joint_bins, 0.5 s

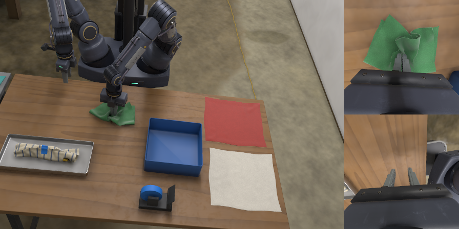R joints 50 3 54 130 -29 53 -63, 306 -236 107, 0 0 -100, -100 8 0, 34. L joints -32 47 0 103 -25 44 42, 405 -12 15, 0 0 -100, 16 99 0, 2. Torso joints 414. Base. Camera 1541 139 1248, -68 7 -73, -3 99 12

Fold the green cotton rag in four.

128 128 128 128 128 128 128 78 126 129 127 128 127 129 130 40 128 128 128 128
